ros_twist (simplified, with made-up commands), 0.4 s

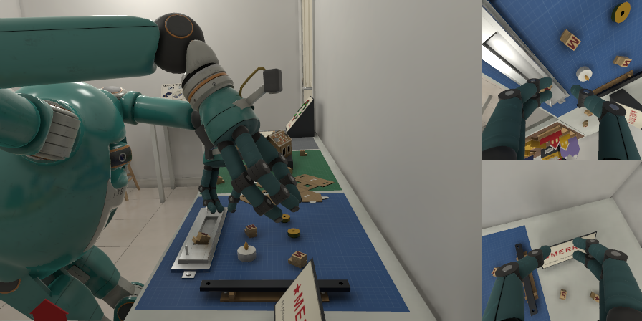R 497 -564 227, 49 -37 -79, -45 -88 13, 33, tips 0 -26 145, 12 25 147, -12 25 147. L 423 -234 87, -2 -36 -93, 72 -65 24, 28, tips 0 23 145, 12 -22 147, -12 -22 147. Base. Camera 424 -937 379, 6 96 -26, 99 -8 -6

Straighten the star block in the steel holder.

right_twist: {linear: {x: 0.000, y: 0.000, z: 0.000}, angular: {x: 0.00, y: 0.00, z: 0.00}}
right_gripper: {position: 0.034}
right_thumb: {thumb_x: 0.000, thumb_y: 0.000, thumb_z: 0.000}
right_index: {index_x: 0.000, index_y: 0.000, index_z: 0.000}
right_middle: {middle_x: 0.000, middle_y: 0.000, middle_z: 0.000}
left_twist: {linear: {x: -0.069, y: -0.035, z: -0.032}, angular: {x: 0.50, y: -0.13, z: -1.49}}
left_gripper: {position: 0.028}
left_thumb: {thumb_x: 0.000, thumb_y: 0.000, thumb_z: 0.000}
left_index: {index_x: 0.000, index_y: 0.000, index_z: 0.000}
left_middle: {middle_x: 0.000, middle_y: 0.000, middle_z: 0.000}
cmd_vel: {linear: {x: 0.000, y: 0.000}, angular: {z: 0.000}}
